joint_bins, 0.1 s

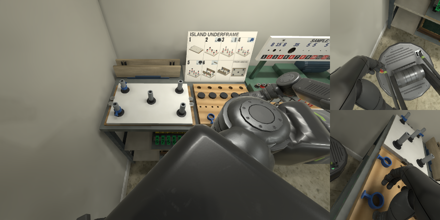R joints 89 141 -114 95 130 -68 -102, 15 -578 891, 1 1 -100, 78 63 1, 57, tips 15 11 125, 24 83 125, 6 82 125, -10 40 66, -22 39 60. L joints -34 10 -4 140 22 -102 28, 100 144 789, -61 -35 -71, -75 -2 66, 96, tips 15 12 123, 21 -106 124, 4 -106 125, -13 -107 122, -28 -104 102. Torso joints 334. Base. Head -46 54. Camera 43 -55 1416, 40 -42 -81, -72 -69 1

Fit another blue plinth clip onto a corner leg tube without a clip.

128 128 128 128 128 128 128 150 128 128 128 128 128 128 128 128 128 128 128 128 128 128 128 128 128 128 128 128 128 128 255 128 128 128 128 128 128 128 128 128 128 128 128 128 128 128 128 128 128 128 128 128
